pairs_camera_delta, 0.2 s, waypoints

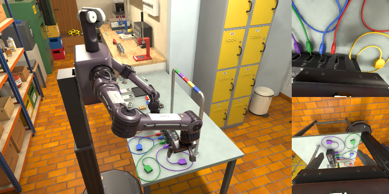R 175 287 1053, -8 59 80, -95 19 -24, 110. L 92 232 1589, 17 81 56, -30 -50 81, 30. Base. Camera 1873, -3 -85 -53

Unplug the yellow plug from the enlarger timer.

R: position x=+0 y=+0 z=+0 | L: position x=+10 y=-15 z=+28 rotation rx=+0.0 ry=-0.1 rz=+0.2 | base forward=+0 left=+0 turn_left=+0.0
